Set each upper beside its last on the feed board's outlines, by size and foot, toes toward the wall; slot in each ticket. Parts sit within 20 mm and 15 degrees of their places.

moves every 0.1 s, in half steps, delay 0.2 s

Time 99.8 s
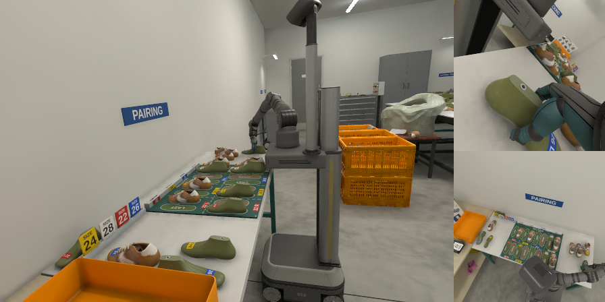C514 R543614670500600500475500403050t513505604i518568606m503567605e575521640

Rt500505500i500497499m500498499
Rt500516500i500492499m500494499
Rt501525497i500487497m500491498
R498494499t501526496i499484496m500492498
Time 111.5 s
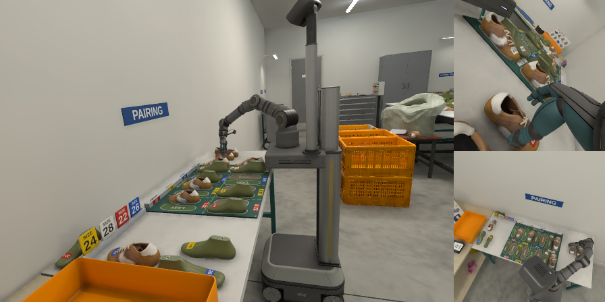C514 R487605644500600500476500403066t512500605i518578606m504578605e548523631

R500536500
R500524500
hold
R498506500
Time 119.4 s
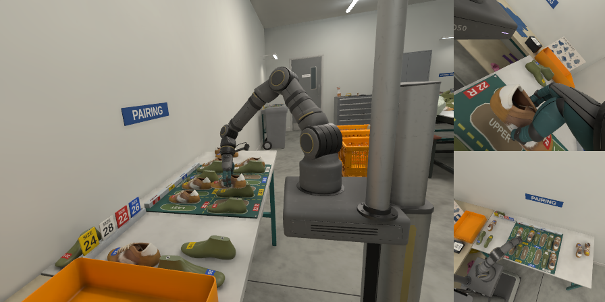C514 R495593473500600500475500403042t512506605i518558605m504562605e553498471

hold
R500500500
R500508502
R503522505500498498500
R504542507
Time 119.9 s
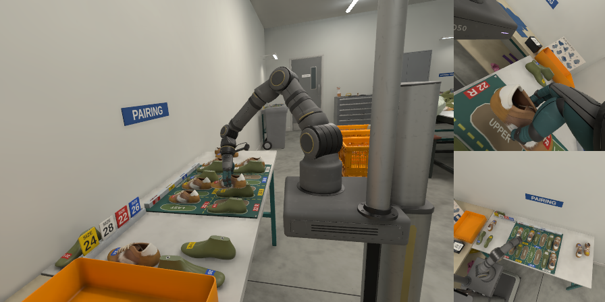C514 R495593473500600500475500403042t512506605i518558605m504562605e553498471

R504562509
R504572507
R503572503
R502562500
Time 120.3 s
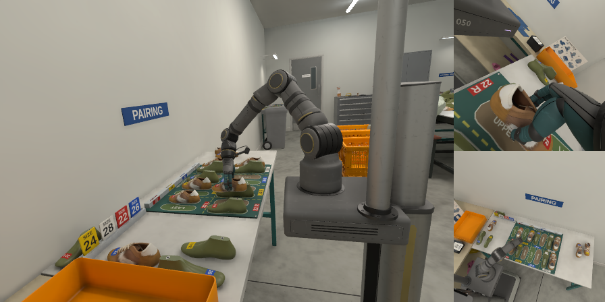C514 R496598474501600499476500403042t512506605i518558605m504562605e552501474

R500552500
R500536500
R500524500
R500512500
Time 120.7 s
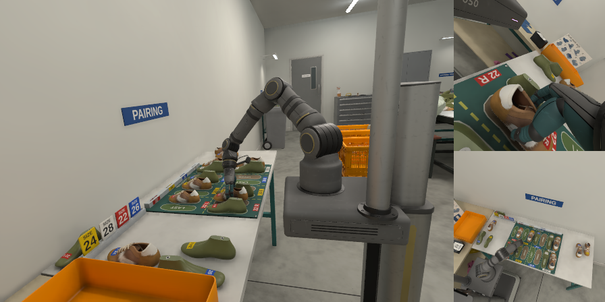C514 R496609474501600499476500403042t512506605i518558605m504562605e549507478

hold
R500502500500498500500
hold
hold
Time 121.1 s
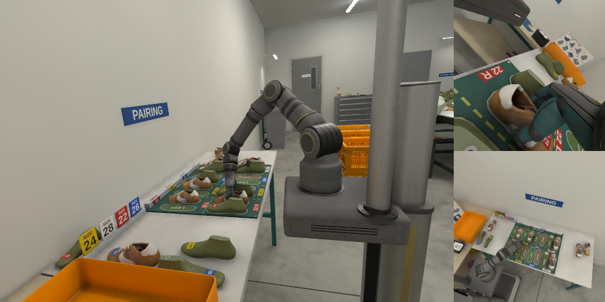C514 R496612474501600500476500403042t513505605i518558605m504562605e548509479

hold
R500498500t500508500i500496499m500497499
Rt500501500i500501500m500500501
Rt500499500m500501500
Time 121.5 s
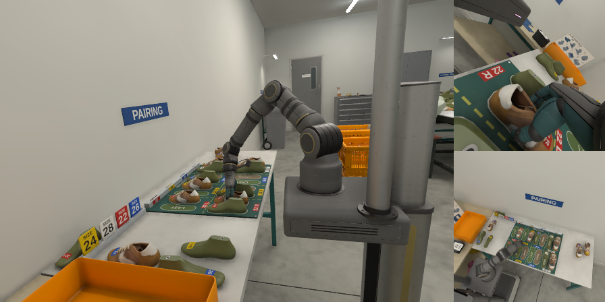C514 R496612474501600500476500403042t513505605i518558605m504562605e548509479

R498496500t500499500i500502500m500502500
R498488499t500498500i500502500m500503499
R498474499t500498500i500503500m500504500
R500448498t500493500i500512500m500514500
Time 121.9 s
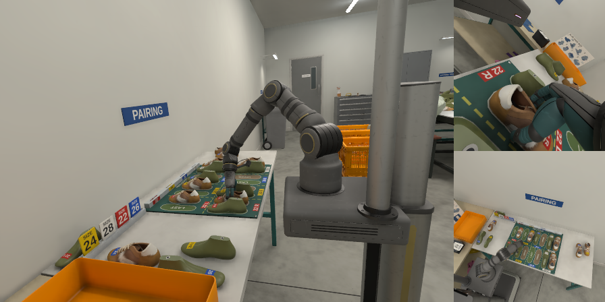C514 R496612475501600500476500403046t513503604i518560606m504563605e548509479

R499420496t500495500i500515500m500514500
R493400481t500498500m500509500
R486394460t500503500m500502500
R476408426t500504500
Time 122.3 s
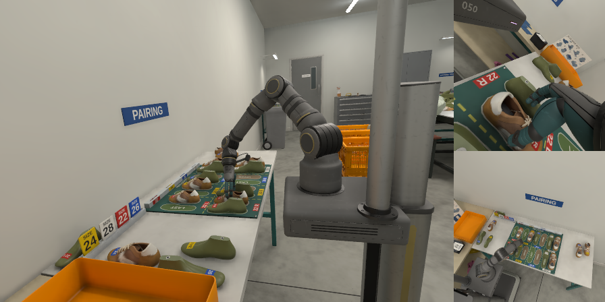C514 R496603474501600500476500403064t512497604i518573606m503576605e550505477

R467430397t500504500
R459456376500502500500
R455476365
R454488361
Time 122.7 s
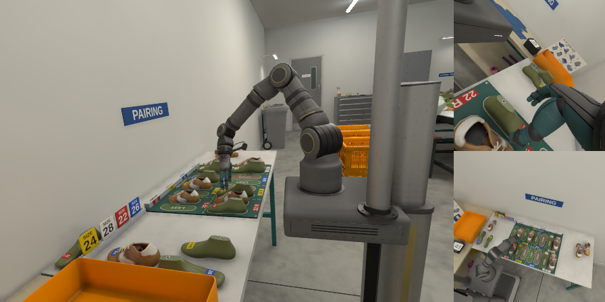C514 R492589462501600500476500403062t513502605i518576606m503577605e553495467

R453496359
R453498359
R454500361
R455500359498502500500
